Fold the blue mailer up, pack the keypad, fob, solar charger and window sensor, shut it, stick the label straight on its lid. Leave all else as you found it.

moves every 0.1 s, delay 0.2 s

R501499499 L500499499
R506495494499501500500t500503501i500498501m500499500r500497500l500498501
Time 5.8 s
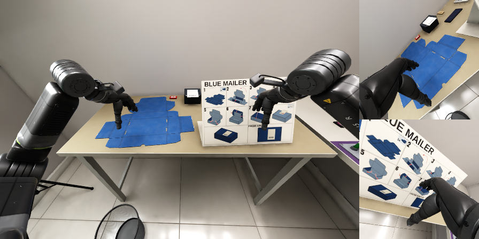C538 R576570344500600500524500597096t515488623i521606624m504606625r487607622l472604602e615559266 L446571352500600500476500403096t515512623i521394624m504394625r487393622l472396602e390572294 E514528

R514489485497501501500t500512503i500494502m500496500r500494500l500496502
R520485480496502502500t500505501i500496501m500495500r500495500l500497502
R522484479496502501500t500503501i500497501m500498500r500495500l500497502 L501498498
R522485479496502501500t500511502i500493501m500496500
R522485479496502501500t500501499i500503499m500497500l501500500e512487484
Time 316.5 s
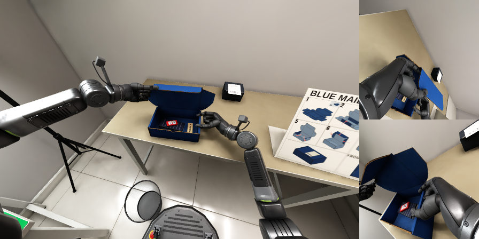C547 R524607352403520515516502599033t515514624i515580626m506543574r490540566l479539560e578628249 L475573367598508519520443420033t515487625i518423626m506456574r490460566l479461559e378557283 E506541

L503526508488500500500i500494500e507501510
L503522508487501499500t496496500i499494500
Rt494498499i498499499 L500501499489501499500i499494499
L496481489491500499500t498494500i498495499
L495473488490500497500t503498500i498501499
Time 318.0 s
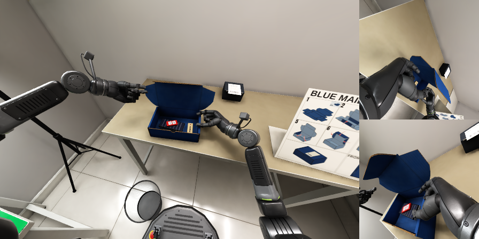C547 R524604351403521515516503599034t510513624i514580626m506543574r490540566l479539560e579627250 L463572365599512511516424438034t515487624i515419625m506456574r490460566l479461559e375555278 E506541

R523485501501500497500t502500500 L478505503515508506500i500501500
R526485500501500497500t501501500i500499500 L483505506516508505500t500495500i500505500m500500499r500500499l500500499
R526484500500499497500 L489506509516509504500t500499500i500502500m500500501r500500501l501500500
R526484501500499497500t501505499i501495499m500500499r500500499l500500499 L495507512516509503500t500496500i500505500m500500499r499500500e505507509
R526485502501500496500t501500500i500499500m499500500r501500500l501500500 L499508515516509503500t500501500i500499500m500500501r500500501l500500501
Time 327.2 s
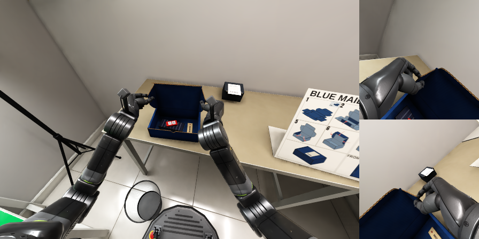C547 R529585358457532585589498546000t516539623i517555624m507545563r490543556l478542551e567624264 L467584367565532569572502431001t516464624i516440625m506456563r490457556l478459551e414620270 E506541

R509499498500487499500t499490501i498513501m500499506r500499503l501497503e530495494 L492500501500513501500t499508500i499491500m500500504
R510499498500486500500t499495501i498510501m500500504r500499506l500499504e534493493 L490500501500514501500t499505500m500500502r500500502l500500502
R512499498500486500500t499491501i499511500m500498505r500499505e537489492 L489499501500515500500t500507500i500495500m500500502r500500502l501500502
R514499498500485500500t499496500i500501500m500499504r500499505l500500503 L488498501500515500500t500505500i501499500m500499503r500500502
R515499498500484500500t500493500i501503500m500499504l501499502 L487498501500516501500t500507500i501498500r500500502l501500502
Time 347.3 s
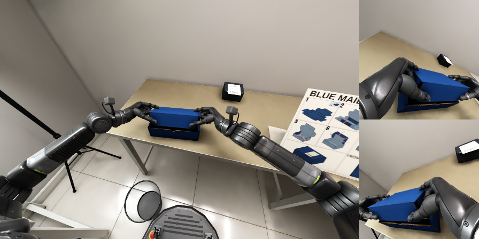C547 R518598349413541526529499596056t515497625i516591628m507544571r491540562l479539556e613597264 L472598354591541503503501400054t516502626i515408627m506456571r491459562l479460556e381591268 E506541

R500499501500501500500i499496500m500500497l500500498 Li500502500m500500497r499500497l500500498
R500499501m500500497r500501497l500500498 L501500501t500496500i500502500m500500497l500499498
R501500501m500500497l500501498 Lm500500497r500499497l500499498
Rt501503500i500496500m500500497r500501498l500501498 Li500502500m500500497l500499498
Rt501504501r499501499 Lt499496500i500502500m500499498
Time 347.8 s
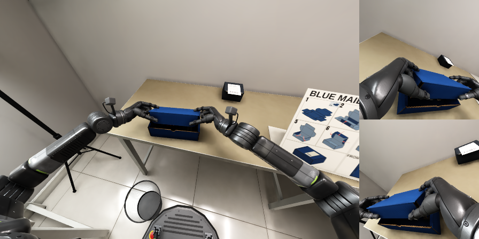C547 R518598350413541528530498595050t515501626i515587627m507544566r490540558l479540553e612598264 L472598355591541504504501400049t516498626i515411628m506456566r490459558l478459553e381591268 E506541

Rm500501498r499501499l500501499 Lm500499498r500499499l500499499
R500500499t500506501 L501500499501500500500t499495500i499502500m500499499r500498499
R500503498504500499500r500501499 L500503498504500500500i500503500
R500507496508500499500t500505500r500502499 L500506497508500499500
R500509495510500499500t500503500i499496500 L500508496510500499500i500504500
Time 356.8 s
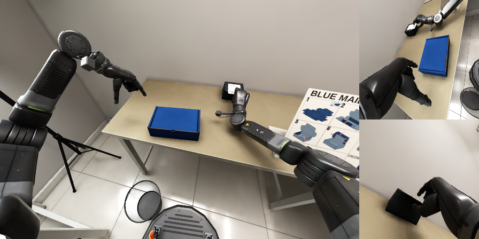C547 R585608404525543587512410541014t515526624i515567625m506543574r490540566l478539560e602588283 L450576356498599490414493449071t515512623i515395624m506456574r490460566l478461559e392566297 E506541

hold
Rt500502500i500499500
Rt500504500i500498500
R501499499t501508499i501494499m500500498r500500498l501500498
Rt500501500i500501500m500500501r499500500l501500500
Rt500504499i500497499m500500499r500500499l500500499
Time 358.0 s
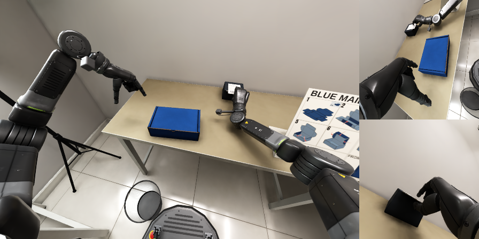C547 R586608407525543587512410541004t515534624i515563625m506543573r490540565l479539559e600587285 L450576356498599490414493449071t515512623i515395624m506456574r490460566l478461559e392566297 E506541

Rt500499500i500499500m500501500r500501500l501500500
Rt500502499i500497499m500500499r500500499l500500499
Rt499498501i499501501m500500501r500500501l500500501
hold
Rt500504499i500496499m500500499r500500499l500500499
Rt500503500i500497500m500500501r500500501l500500501
Rt500503499i500497499m500500501r500499500l500499500
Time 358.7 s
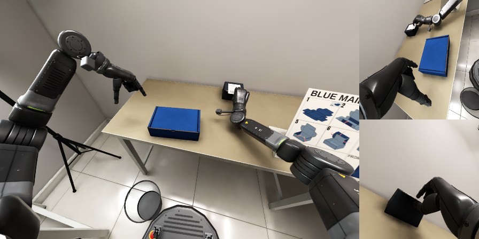C547 R586608407525543587512410541002t515534624i516560625m506543574r490541566l479539559e600587285 L450576356498599490414493449071t515512623i515395624m506456574r490460566l478461559e392566297 E506541

Rt500499501i500501501r500500501l500500501
Rt501500500i500499500
Rt501504499i501495499m500500498r500501498l500501498
Rt500501500i500499500m500501500r499500500l501500500
Rt500504499i501497499m500500499r500500499l500500499
Rt500507498i501493497m500500497r500500497l500500497
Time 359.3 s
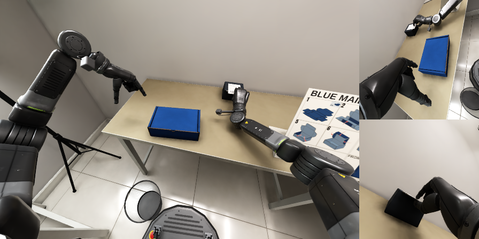C547 R586608407525543587512410541000t516538624i516555625m506543574r490540566l479539559e600587285 L450576356498599490414493449071t515512623i515395624m506456574r490460566l478461559e392566297 E506541

Rr500500497l501500497
Rm500500497r500500497l501501497
Ri501493498m500500497r500500497l501501498
Rm500500497l500500498
Rm500500497r500500497l500500498
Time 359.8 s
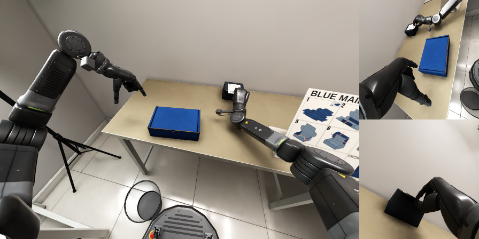C547 R586607407525543587512410541000t515540623i516554624m506544570r490540562l479540556e600587285 L450576356498599490414493449071t515512623i515395624m506456574r490460566l478461559e392566297 E506541

Rt500506498m500500497r500501497l500500498
Rm500500497l500501498
Rm500500497r500501498l500501498
R499498495501500499500m500500497r500501498
R498496490502500499500m500501498l500501499
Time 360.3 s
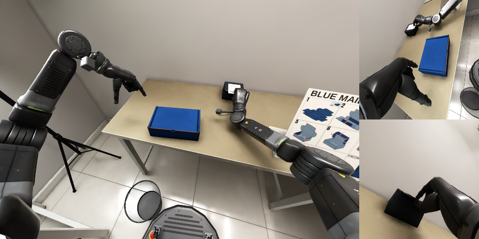C547 R586607407525543587512410541000t515540623i516554625m507544566r490541558l479540553e600587285 L450576356498599490414493449071t515512623i515395624m506456574r490460566l478461559e392566297 E506541

R496493484503500500500t500506498i501492497r499501499
R494487479503500500500r499501499
R495484479504500499500e513496491
R495482479504500499500t501506498
R495479480503500499500
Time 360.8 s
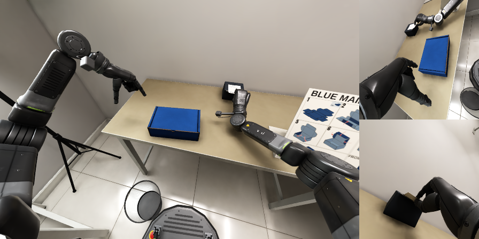C547 R584605401525539588511408538000t515541623i517553624m507545563r490542556l478542551e604588281 L450575356498599490414493449071t515512623i515395624m506456574r490460566l478461559e392566297 E506541

R495476480502500499500
R495470480
R495467481501500500500
R497476487e510490495
R499489494
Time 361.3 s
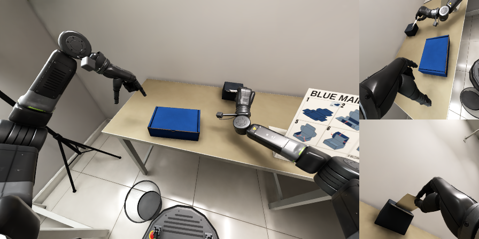C547 R581593391526535590509406533000t515541623i517553624m507545563r490543556l478542551e612585276 L450576356498599490414493449071t515512623i515395624m506456574r490460566l478461559e392566297 E506541

hold
hold
hold
hold
hold
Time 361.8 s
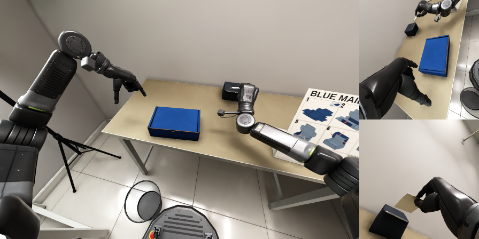C547 R580587388526534590510406533000t515541623i517553624m507545563r490543556l478542551e615582274 L450576356498599490414493449071t515512623i515395624m506456574r490460566l478461559e392566297 E506541

Lm500500502
Li502500500m499498515r500501506l501501502
Li504500500m498485536r499498529l502504516
Li505499500m498453546r496467553l499486542
Li504499500m499442533r496442547l493450545
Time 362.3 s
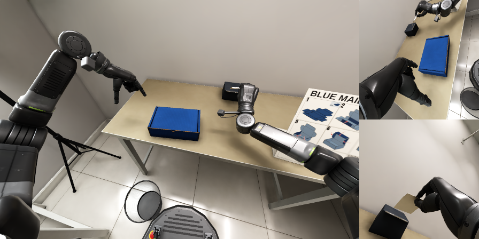C547 R580587388526534590510406533000t515541623i517553624m507545563r490543556l478542551e615582274 L450576356498599490414493449071t515512623i516395624m506457579r490460567l478461560e392566297 E506541

Lm500459513r497442525l492437525
Lm500480501r501468505l494452502
Lm500491500r501486498l499480495
Lr501491498l500493497
R499499498 L501499499t500498501i500503501m499500500r500496499l500497498
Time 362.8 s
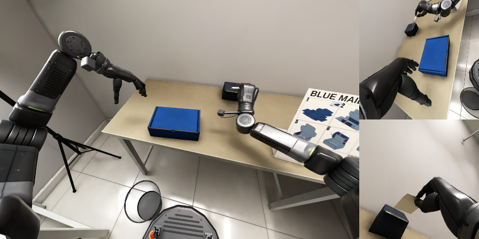C547 R580587388526534590510406533000t515541623i517553624m507545563r490543556l478542551e615582274 L450576356498599490414493449096t515512623i521394624m504400625r487402623l472405607e392566297 E506541

R493497494 L506501500501500501500m500502500l500498499
R485496489500499500500 L511503502t500496501i500505501r500503500l500499500
R478495485500498501500 L513503502i500505501m500501500r500504500
R473495483 L513503502500500501500t500488503i500509502m500504501r500505500l500503501
R468494480501499501500e493505504 L513504502501500501500t500495500i500503500m500505500r500503500l500502501
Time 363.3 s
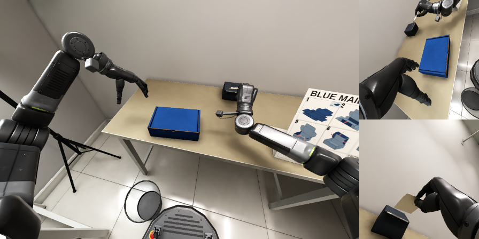C547 R577586386525534590509406533000t515541623i517553624m507545563r490543556l478542551e615583274 L452577357497600491414493449096t515510624i521397625m504396625r487396622l472399604e393567298 E506541

R465494478501498501500e492505506 L512504502501500501500t500497500i500503500m500505500r500504500l500502501
R462495477500498501500e489507507 L513504502m500504499r500504500l500503502e506499505
R461496476500498502500e486509508 L513504503t500498499i500503500m500505500r500504500l500501501
R459495476501498502500e483510510 L513503503501500501500i500503500m500505500r500504500
R458497476501498501500e480512511 L513504502t500496500i500503500m500505501r500504500l500504502
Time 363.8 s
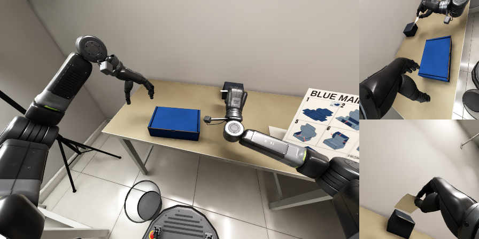C547 R559584375522535591510406533000t515541623i517553624m507545563r490543556l478542551e611586276 L459579358496600491414492449085t515503625i521404626m504402625r487403622l472402605e397567301 E506541

R459498477500498501500e477513511 L513504502501500501500t500495500i500503500m500505500r500504500
R459499477500498502500e475513511 L513504502t500495500i500503500m500505500r500505500l500504502
R458500477501498502500e472513511 L513503502t500495500i500503500m500505500r500505500l501504502
R458501478501498501500e469513510 L513503503501500501500t500495500i500503500m500505500r500505500l501504501
R459503479500498501500e468513509 L513504502t500495500i500503500m500504500r500504500l500505501
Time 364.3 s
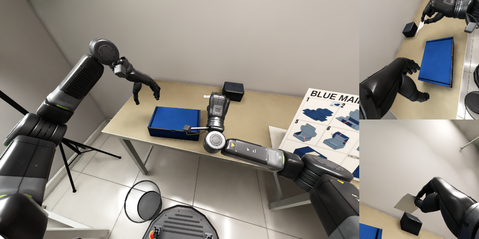C547 R539583364518534592512406533000t515541623i517553624m507545563r490543556l478542551e600592282 L465582360494600492414491449074t515498624i521409626m504409626r488408622l472406608e401568304 E506541

R460504481500498502500e468512508 L513504502501501501500t500496500i500503500m500505500r500505500l500504500
R463504483500498501500e470511506 L513504503t500496500i500503500m500504500r500505500l499501499
R466504484501498501500e471510504 L514503503501500501500t500496500i500506500m500505500r500505500l499498499
R470504485500498501500e474509503 L514504502t500496500i500504500m500504500r500504500l499497498
R473504487500498501500e476507502 L514504502t500496500i500505500m500505500r500505500l499499498
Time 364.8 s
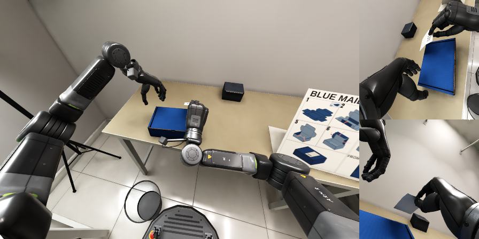C547 R514585352513534593513406533000t515541623i517553624m507545563r490543556l478542551e583599287 L473585363493600494414490450060t515490624i521414626m504417626r488417622l474417611e406569307 E506541

R478503489500499501500e480506501 L514504502501500501500t500496500i500504500m500504500r500504500l499504498
R483502491501499501500e484504500 L513503502t500496500i500505500l499493498
R491501495 L509501501t500498500i500501500l500493499
Lt500490499i500505499m500504499l500499500
R501499499 Lt500499500i500502500m500501500l500502500
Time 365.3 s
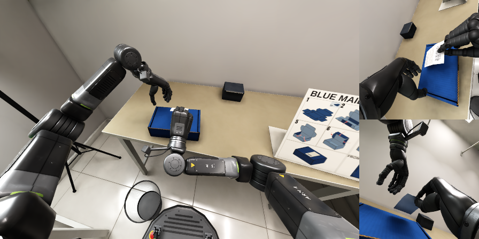C547 R501587347510534593514406533000t515541623i517553624m507545563r490543556l478542551e571603287 L479587364491599494414490450048t515485624i521420626m504423626r488423622l473420610e411569310 E506541

Lt500495499i500505499m500502499l500507500
Lt500504500i501500500m500498500l499503500
Li500499500l500504500
Ll500503500
hold
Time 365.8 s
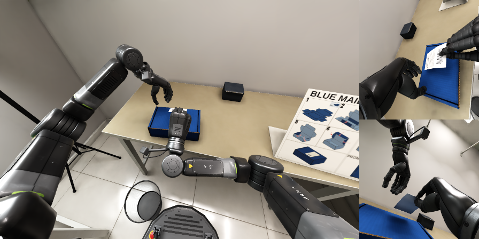C547 R499588346510534594514406532000t515541623i517553624m507545563r490543556l478542551e570603287 L481588365491599495414490449038t515479624i521426625m504426625r488423622l472418610e412569310 E506541

hold
R502506499 L508502498t500498500i500501500r500502500l500502500
R503513500500501501500 L516504497501500499500t500490499i500505500m500502500r500504500l500503500
R503516500 L520506496t500499500i500501500m500501500
R502516499499501501500 L520505496501501499500t501489498i500506499m500504499r500503500l500503500
R501515498498501500500 L520505496t500501501i500502500m500501500r500502500l500501500
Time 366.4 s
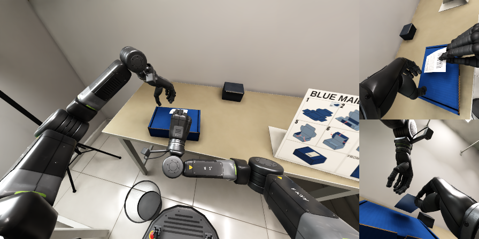C547 R500592346510534594515406532000t515541623i517553624m507545563r490543556l478542551e571604286 L485589364492600495414491449036t515477624i521427625m504425625r488426622l472424609e413570310 E506541

R500514497498500500500e499503497 L519505496501500499500t500499500r500503500l500503500
R500512496498500501500e500503498 L519506495501500498500t501488498i500507499m500504500
R501511496497500501500e500504497 L519505496t500498500i500503500m500504500r500503500l500504500
R500511496497500500500 L519505496501500499500m500504500
R501509497497500500500 L518505496501500499500t499503501m500500501
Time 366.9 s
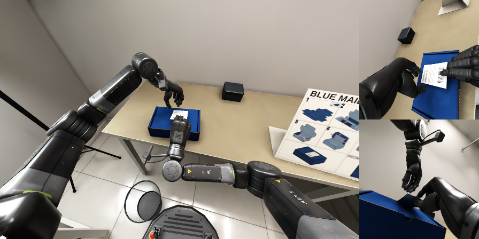C547 R500600345511537592516408535000t515541623i517553624m507545563r490543556l478542551e570607284 L495593362494600496414493450024t516470623i521433625m504429625r488430622l472427609e418573312 E506541

R501505497 L511512496t500494499i500503499m500501500
L504517496t500501500i501500500m500500501
R500499499 L500519497t500496499i500503499m500502499
L499516498t499505501i500498501m500502500
L500512498
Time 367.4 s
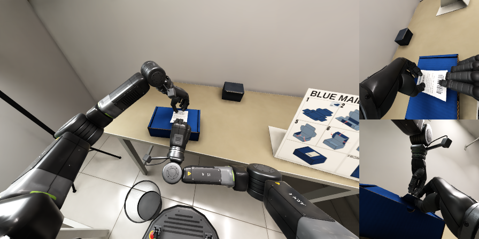C547 R500603344510540591516409539000t515541623i517553624m507545563r490543556l478542551e570609282 L501598361495600497414494450021t516469623i521434625m504431625r488432622l472430610e421577312 E506541

L500507498
L501506498
L501505499
L500504499
L500503499
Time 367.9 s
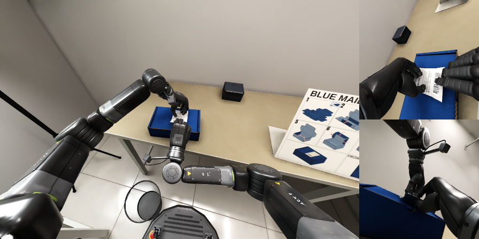C547 R500603345511540591516409539000t515541623i517553624m507545563r490543556l478542551e570609282 L501605360496600497414495450026t515474624i521433625m504433625r488432622l472430610e420580310 E506541

Lt501500500m500499500
hold
Rt502505498i501496498
R500497499t500502500i500498500
R500495499t500499500i500501500
R500494498t500499500i500501500 Lt501500501m500499501
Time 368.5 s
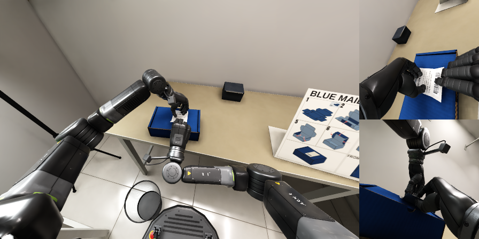C547 R500603345510540591516409539000t515541623i517552624m507545563r490543556l478542551e570609283 L501605361496600498414495450026t515474624i521433625m504433625r488432622l472430610e420580310 E506541

R501495498t501499500i500502500 Li500498501
Rt501500499i500504500
Rt500497499i499507500m500500502r500499501l500499501 Li500498500
Rt500494499i499508500m500501504r501497503l500500503
Rt500493500i498507501m500499506r500498506l500499504 Lt501500500i500497500
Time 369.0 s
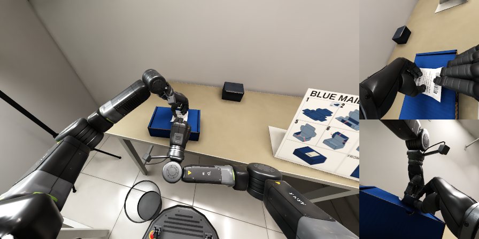C547 R500602345510540591516409539000t515536624i517554624m507545563r490543556l478542551e570609283 L501605361496600498414495450026t515474625i521433626m504433625r488432622l472430610e420580310 E506541

Rt500495500i499505501m500499503l501498506 Lm499499501
Rt501497500m500498505r500500503 Lm499498501
Rm500499505r500500502l500500502
R500498495499499500500m500500505r500500502l500500502 Lt500500499
R500497490498499501500t501500500r500500502 Li500498501
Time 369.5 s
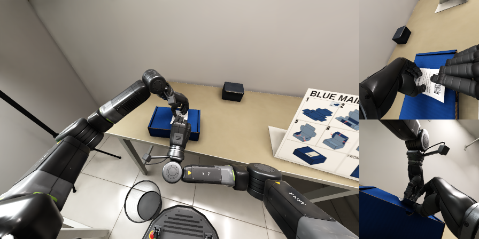C547 R500602345510540591516409538012t514527624i515564625m507544569r490540562l478539557e570609283 L501605361496600498413495450026t515474625i521432625m504433625r488432622l472430610e420580310 E506541

R500496486498500501500r500500502
R499493484498500500500t500502500r500500502e498507494 L500502499
R498488483495499501500t499503499r500500502e496509491 L499497497
R502483486492498501500e499505494 L499491494m500497501
R517478496491496498500e520494501 L498491484i500499500m501499500
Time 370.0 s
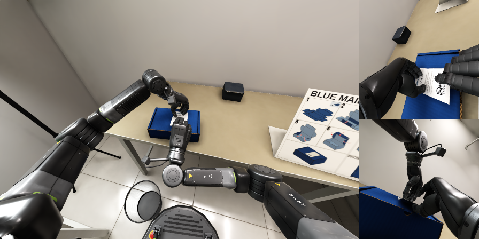C547 R500601341510542590516410541013t516526624i515564625m507544574r490540564l478539559e570610281 L501605360496600497413495450026t516474624i521433625m503433625r488432622l472430610e420580310 E506541

R535476506492493495500i500501500e542483504 L497495476i500501499m501501499
R543473510493491495500t500500501e555476503 L498503480
R544473510493490495500t499500501e556471499 L500508489i500501500
R543476514493492496500e554469495 L500508495
R543479519493494498500e549469491
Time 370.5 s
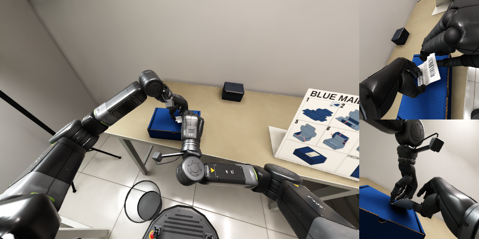C547 R511590340504556583507417555011t515528624i515565625m507544574r490540566l478539559e584605281 L500603353495600498414495450027t515474624i521432625m504432625r488432622l472430610e417581308 E506541

R542481521492495499500e546468488 L500496496
R542483521492495500500e542467485 L499489492
R543482522492495500500e539466483 L498489483
R540483520493495500500e533469483 L497495475
R524488511496497500500 L497503479
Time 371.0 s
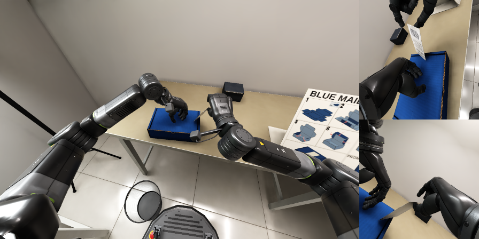C547 R534580350496567574496426567011t515528625i515565625m507544574r490540566l478539559e610588276 L499604350495600497414495450027t515474624i521432626m504432625r488432622l472430610e415581308 E506541

R508495503 L498509489
Rt501499500 L498509497
L499505499
hold
L500499499
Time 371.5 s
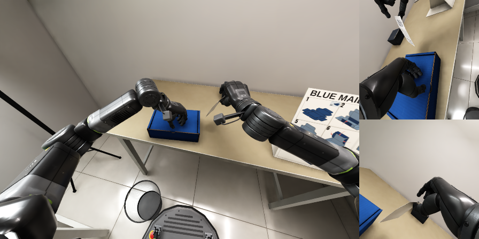C547 R545575355493572569493430571011t515528625i515565625m507544574r490540566l478539559e619579271 L498605343495600497414495450027t515474624i521432626m504432625r488432622l472430610e411583305 E506541

L500490499
L498479500
L488470503499500502500
Rt500500499 L477468505497500504500
L468467508498500503500
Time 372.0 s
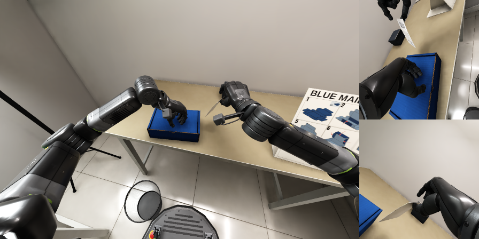C547 R545575355493572569493430571012t515528625i515565625m507544574r490540566l478539559e619579271 L498601343495600497414495450027t515474624i521432626m504432625r488432622l472430610e412581306 E506541

L463468510
R499499499 L461473510e479482493
Rt499501500 L464480508
L478488505
Rt499501501 L492496501
